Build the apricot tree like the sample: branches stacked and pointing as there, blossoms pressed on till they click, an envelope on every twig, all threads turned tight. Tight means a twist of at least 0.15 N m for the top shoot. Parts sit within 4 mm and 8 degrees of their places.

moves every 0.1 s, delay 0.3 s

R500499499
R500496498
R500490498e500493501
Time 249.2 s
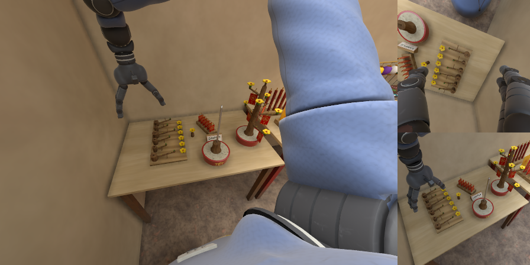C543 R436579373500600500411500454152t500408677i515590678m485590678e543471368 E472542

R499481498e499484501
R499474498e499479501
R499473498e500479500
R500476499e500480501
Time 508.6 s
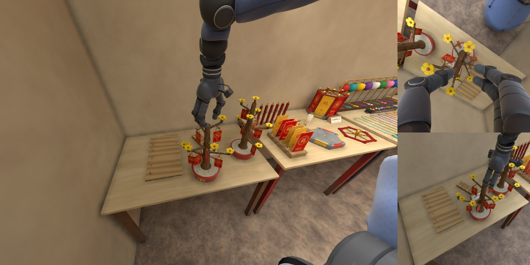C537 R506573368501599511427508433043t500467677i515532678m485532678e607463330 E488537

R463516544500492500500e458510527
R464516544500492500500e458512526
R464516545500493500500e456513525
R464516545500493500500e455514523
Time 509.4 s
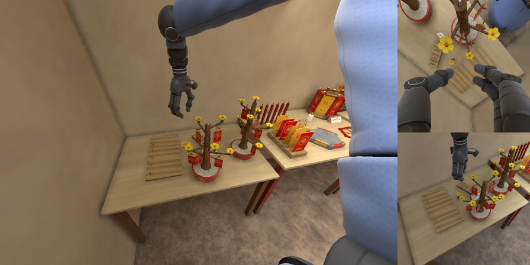C537 R475584404501600505443505418043t500467677i515532678m485532678e568470349 E488537

R489537527500493501500e480526519
R500547519501492501500
R508553513501492500500
R512557510500493500500
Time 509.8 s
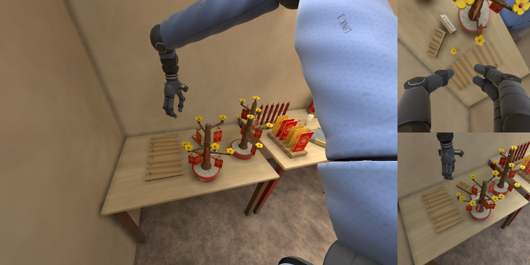C537 R466597418501600503452503412043t500467677i515532678m485532678e554478356 E488537

R512558509500493501500e504533519
R513558508500493501500e509542522
R513557507500493500500e510547523
R513557508500493500500
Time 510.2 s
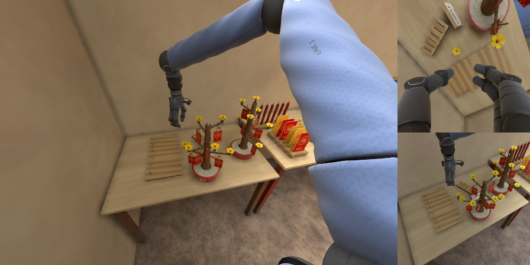C537 R470621424501600502463502407043t500467677i515532678m485532678e554491364 E488537

R513558508500492500500
R513558508500492500500
R511553508500493500500e507547515
R507532505500496500500e507534510
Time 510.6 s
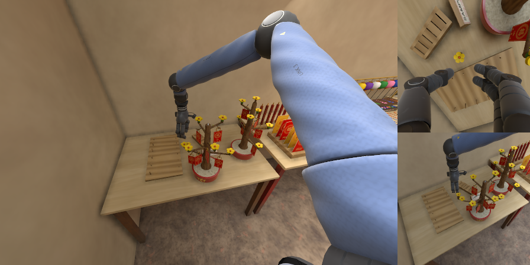C537 R475646428501600501473501404043t500467677i515532678m485532678e557509372 E488537

R503510501e504515504
hold
hold
R499508500500500500500e501516504
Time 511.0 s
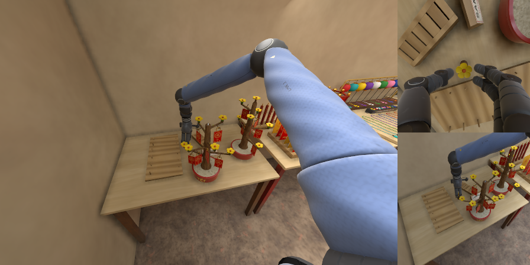C537 R479661430500600500480500402043t500467677i515532678m485532678e558521376 E488537

R499518500e503529507
R499524500e502531507
R499523500e502529506
R499522499e503532506
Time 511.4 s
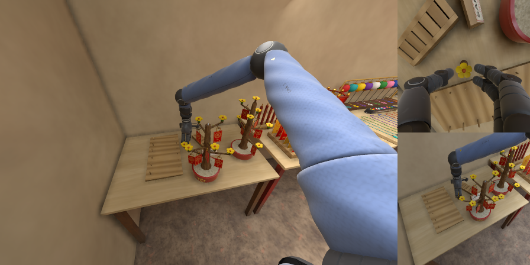C537 R479664430500600500480500402043t500467677i515532678m485532678e559526378 E488537

R500520498e502529505
R500512499e498517503
R499503499
hold
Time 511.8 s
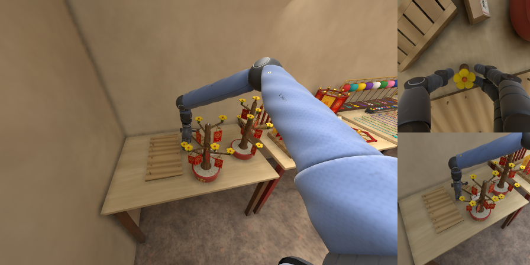C537 R479675430501600500480500402043t500467677i515532678m485532678e561537380 E488537

hold
R499499499t500505500i500495500m500496500
R499500499i500494500m500495500
R500500499t500505500i500494500
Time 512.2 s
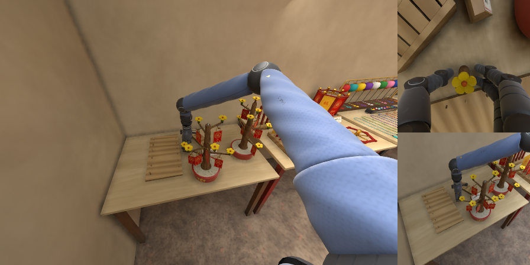C537 R478676430500600500480501402043t500467677i515532678m485532678e561538380 E488537

Rt500505500i500494500m500495500
Rt500505500i500494500m500495500
Rt500505500i500494500m500495500
Rt500505500i500494500m500495500
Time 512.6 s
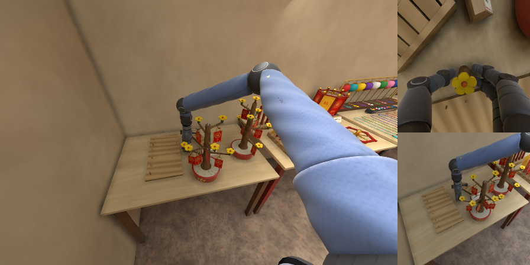C537 R479676430500600500480500402030t500473677i515525678m485527678e561538380 E488537

R499499499t500505500i500494500m500495500
Rt500505500i500494500m500495500
Rt500500499i500499499m500495500
Rt500500499m500495500
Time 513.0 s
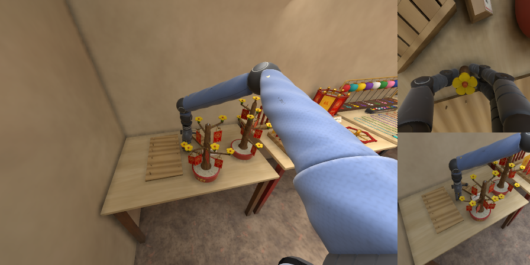C537 R478676430500600500480501402018t500479677i515519679m485520678e561538380 E488537

Rt500506498i500495498m500498499
Rt500511497i500492498m500497498
Rt500511497i500492498m500496498
R500495499500499500500i500492498m500495498
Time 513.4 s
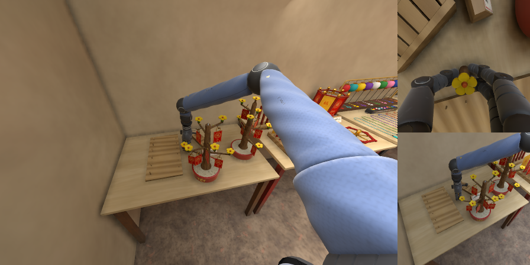C537 R478676430500600500480500402016t500479677i515518678m485517678e560538380 E488537

R501481498500494500500i500491497m500494498
R503464496500488500500t500508497
R505450495500480500500t500509497
R507445493500473500500e507458490
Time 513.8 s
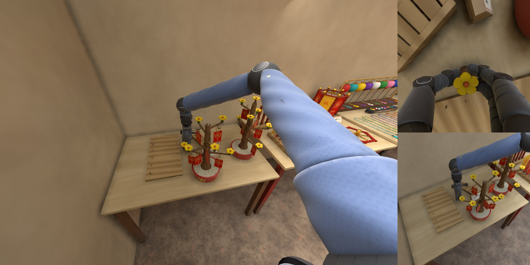C537 R479674430500600500483500401014t500481677i515518679m485518678e561536379 E488537

R508442492500468500500t500510496i500490496m500493497e506452487
R508439492500465500500t500511496i500489496m500492497e508454485
R509439492500464499500t500512495e514467487
R509440491499464499500m500492497e513470487
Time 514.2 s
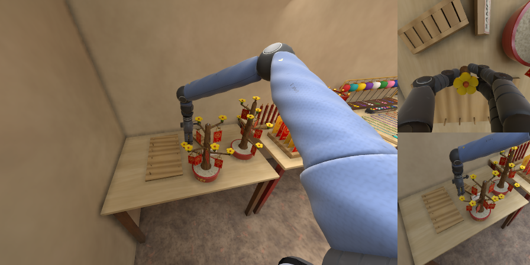C537 R482652427500600501520501402014t500481677i515517678m485518678e566518375 E488537

R509439491499464499500e509462483
R508438492499464499500e505457480
R508438491499464499500e504458478
R509439491500464500500e504458476
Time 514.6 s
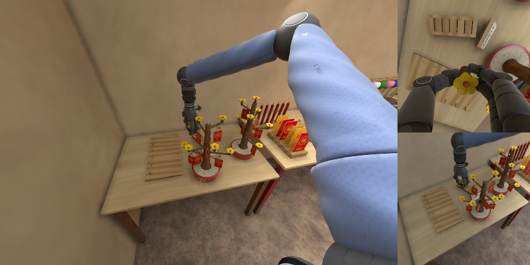C537 R485627424500600501567501425014t500481676i515517678m485518678e572501368 E488537

R509440491500464500500
R509441489499464499500
R510447481499465499500e511475480
R511453473500465500500e519480481
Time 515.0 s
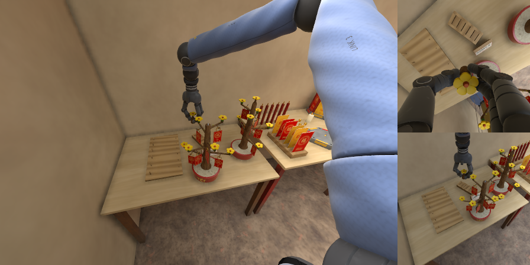C537 R490601421500600501595501469014t500481676i515517678m485518678e575482357 E488537

R515460465500464500500
R516465456499464499500
R516469450499464499500
R516472449499465499500
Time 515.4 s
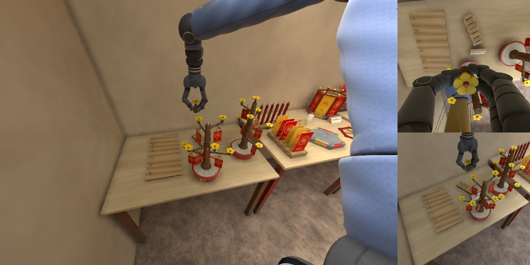C537 R495581411499600501598500521014t500481676i515517678m485518678e583470346 E488537

R518478453499466499500
R519486459499468499500e525486473
R518498469499474500500e522494482
R515506479499481500500
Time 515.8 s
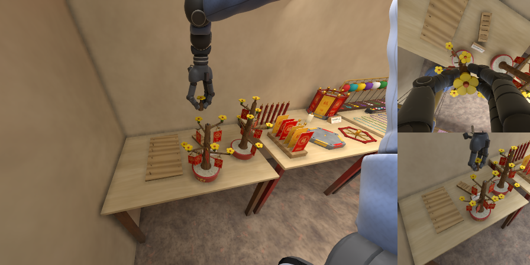C537 R502570391500600502574499567014t500481676i515517678m485518678e595460333 E488537

R509506489499490500500
Rt500509497i500490497m500493498
Rt500508497i500492497m500494498
R499499499499500499500
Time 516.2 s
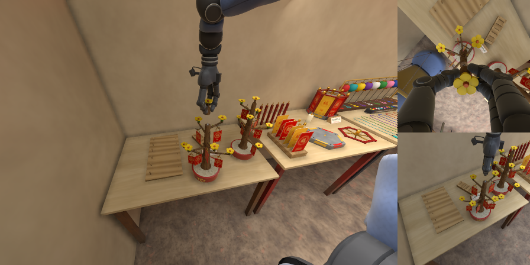C537 R509571382500600501552499586014t500481676i515517678m485518678e603459327 E488537

hold
hold
R499508498
R499518497
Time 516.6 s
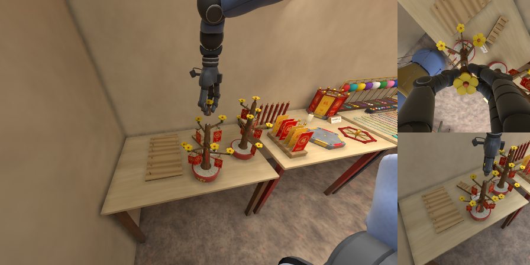C537 R509571381500600500551500586014t500481676i515517678m485518678e602458327 E488537

R499521498
R499517499
R499512498
R499508498e507513510
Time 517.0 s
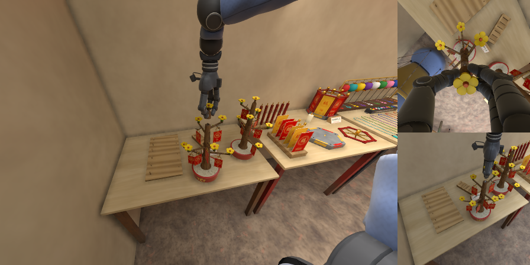C537 R509577381500600500551500586014t500481676i515517678m485518678e602461330 E488537

R499506498e508516512
R500507499e507515511
Re504509507
hold
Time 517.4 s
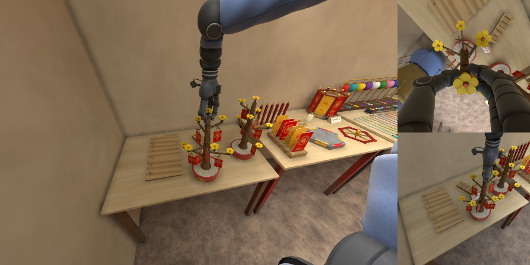C537 R509582381500600500552500586014t500481676i515517678m485518678e604466334 E488537

hold
R499499498
hold
R499501499
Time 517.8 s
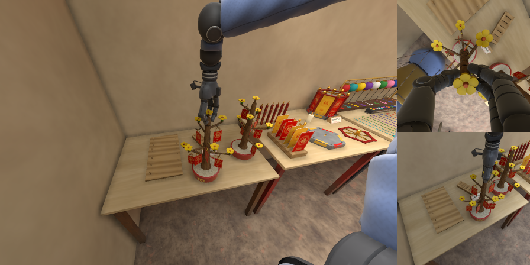C537 R509583381500600500552500586014t500481676i515517678m485518678e605467335 E488537

R499503499500503500500t500507498i500492498
R499502499501520500500m500495498
R499500499501538500500t500508497m500494498
R499501499500547500500t500509497e505510507
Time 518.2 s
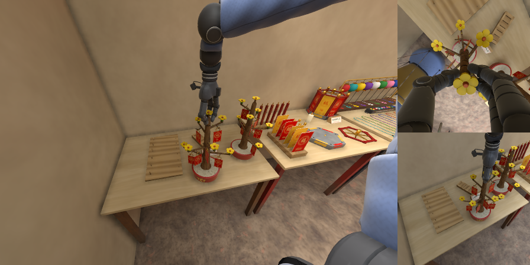C537 R509584381500600500553500585014t500481677i515517678m485518678e605468336 E488537

R499500499500550500500t500510496i500491497m500493497
R499500499500550500500
R500500499500549500500e504511507
R500500499500549500500
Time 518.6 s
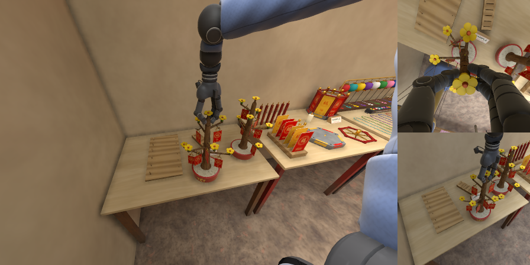C537 R509584381500600501588500547014t500481677i515517678m485517678e606470337 E488537

R500500499500549500500m500494498e503509506
R500500499500550500500
R500500499500550500500e503510506
R500500499500550500500
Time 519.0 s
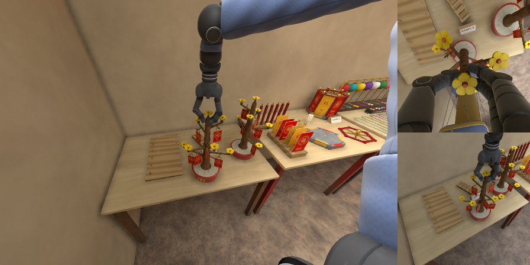C537 R509584382500600501597500477014t500480677i515516678m485517677e607474340 E488537

R501500498500550500500e504510505
R501500498500550500500
R500500498500550500500e503509505
R500500498499550500500
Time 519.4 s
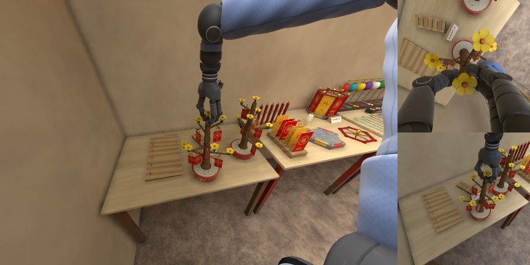C537 R509584382500600501551501414014t500480677i515516678m485517677e609478342 E488537

R500500498499550500500e504509505
R501500498500550500500
R501500497500550500500e504508504
R500500497500549500500e502502501
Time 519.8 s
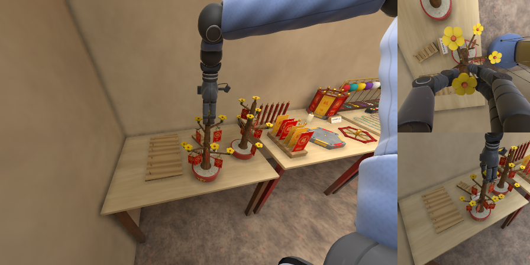C537 R509584382500600500482500402014t500480677i515516678m485517677e610481344 E488537

R500500497500548500500e499493496
R500500497500548500500e499496497
R500500497500549500500
R500500497500549500500e503509505
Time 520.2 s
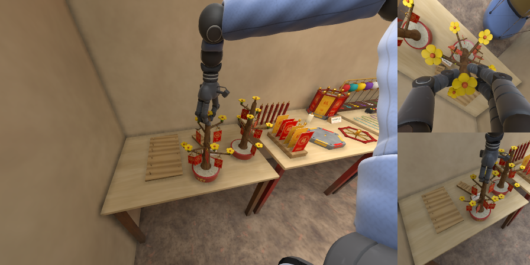C537 R509585382500600501422500437014t500480676i515516678m485517677e610480343 E488537

R500500497500550500500
R499500497500549500500e502508505
R499500497500549500500e499496497
R499500497500548500500e498492495
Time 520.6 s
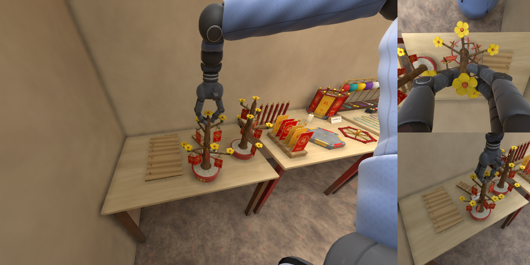C537 R510585381500600501400500503014t500480676i515516678m485517677e611482344 E488537

R499500497500542500500
R499500498500524500500e502503501
R499500498500509500500
hold
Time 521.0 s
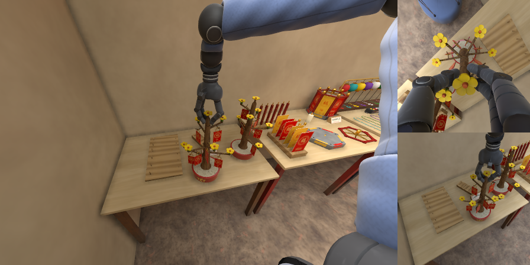C537 R510585381500600501424500565014t500481676i515517678m485517677e610481344 E488537

hold
R499499499t500507498i500495498m500496499e500498499
R499498499t500502500i500499500m500499500e499494496
Rt500499500i500501500m500501500e499496497
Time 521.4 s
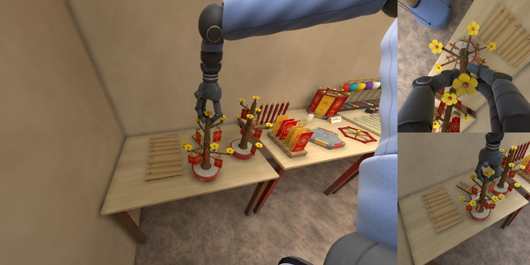C537 R509584381500600501430499571014t500481676i515517678m485517677e610480343 E488537

R500499499500497500500t500498500i500502500m500503500e499496497
R500499499500481500500t500497500i500503500m500504500e498491494
R500499499500463500500t500496500i500504500m500504500
R500498499500454500500i500504500m500502500e498492495
